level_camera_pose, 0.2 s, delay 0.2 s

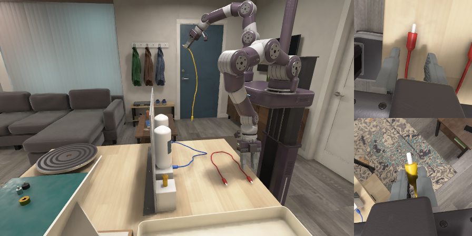R 77 -91 1420, -60 75 29, 43 0 90, 15. L 329 474 682, 2 97 -23, -100 0 -9, 38. Base. Camera 540, 0 33 95, 100 1 0
R519477605440575529543500590015 L582619420502597477400500491038 B500500500

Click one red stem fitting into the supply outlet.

R519477605440575529543500590000 L583627419502597477400500491038
